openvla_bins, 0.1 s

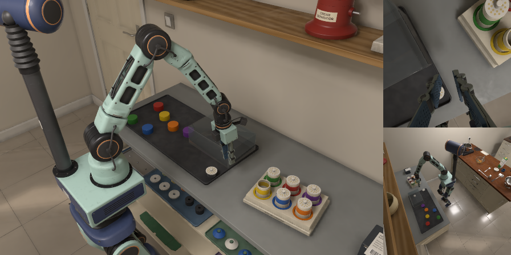R 154 124 1411, 18 75 64, 49 49 -72, 29. Base. Camera 1865, -5 -81 -59

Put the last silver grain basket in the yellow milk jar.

113 128 134 128 123 124 53 128 128 128
